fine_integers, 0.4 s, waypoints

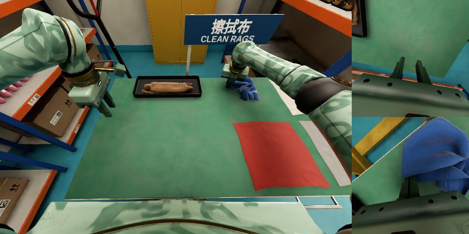R 695 -294 815, 20 -11 -97, -37 -93 3, 2. L 419 222 952, -1 -1 -100, -100 -2 1, 30. Base. Head 0 56. Camera 179 0 1262, 56 0 -83, 0 -100 0
69483,-29437,81523,29994,-5772,3299,189,41927,22180,95191,22341,-21949,-4,3021,0,0,0,4,9794

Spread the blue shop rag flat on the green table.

68943,-29473,84923,30105,-5783,3888,0,41972,22156,95182,22341,-21950,-13,3021,12,-1,-1,12,9793
